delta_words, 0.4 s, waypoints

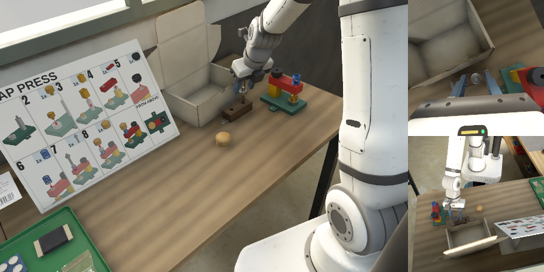R 88 504 810, -19 91 37, 89 0 45, 44. Camera 593, -5 65 76, 100 7 0

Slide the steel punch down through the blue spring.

R down 8 tipaway 0 close 30
